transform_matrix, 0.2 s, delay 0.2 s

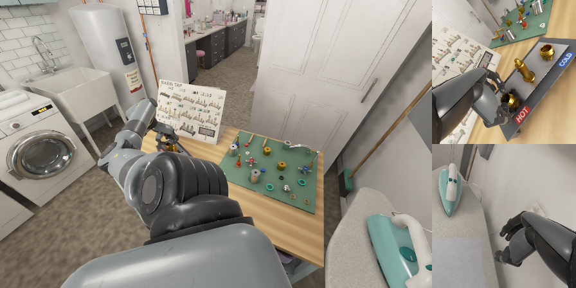R 527 -238 1109, 0 0 -100, 98 18 0, 34, tips 17 21 123, 26 72 125, 6 72 125, -15 72 121. L -21 783 944, -6 2 -100, -99 -16 5, 12, tips 16 -26 108, 25 -63 108, 6 -45 66, -13 -41 58. Base. Head 77 43. Camera 69 81 1551, 17 72 -68, 97 -23 0
right matrix: -0.180 0.984 0.000 0.527 0.984 0.180 -0.003 -0.238 -0.003 -0.001 -1.000 1.109; gripper: 0.034; thumb: 0.017 0.021 0.123; index: 0.026 0.072 0.125; middle: 0.006 0.072 0.125; ring: -0.015 0.072 0.121
left matrix: 0.163 -0.985 -0.057 -0.021 -0.986 -0.164 0.017 0.783 -0.026 0.053 -0.998 0.944; gripper: 0.012; thumb: 0.016 -0.026 0.108; index: 0.025 -0.063 0.108; middle: 0.006 -0.045 0.066; ring: -0.013 -0.041 0.058
base: 0.000 0.000 0.000
head: 1.339 0.743

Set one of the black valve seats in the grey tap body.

right gripper: 0.035; thumb: 0.017 0.021 0.124; index: 0.026 0.073 0.125; middle: 0.006 0.072 0.124
left matrix: 0.163 -0.985 -0.057 -0.021 -0.986 -0.164 0.017 0.783 -0.026 0.054 -0.998 0.944; gripper: 0.018; thumb: 0.017 -0.023 0.108; index: 0.026 -0.070 0.109; middle: 0.006 -0.044 0.074; ring: -0.013 -0.040 0.066
